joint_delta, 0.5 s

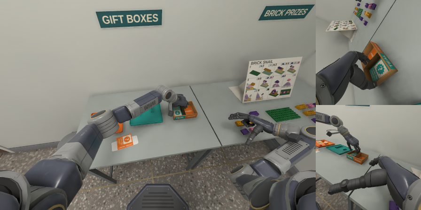R joints 53 34 10 73 61 -115 -51, 412 -415 122, 7 58 -81, 89 33 31, 96, tips 86 -23 92, 18 104 124, 4 107 125, -9 38 59, -21 38 54. L joints -4 63 -69 49 65 -46 -45, 604 -136 64, 35 4 -93, -12 99 0, 66, tips 16 -6 124, 24 -87 126, 7 -87 125, -10 -41 64, -21 -40 59. Torso joints 590. Base. Head 0 49. Camera 112 -2 648, 66 0 -75, 0 -100 0

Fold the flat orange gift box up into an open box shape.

R500500500499500500499500t500500500i500500500m500500500r500500500l500500500 L516544494543510455538500t500500500i500500500m500500500r500501502l500500500 B500500500 E501500
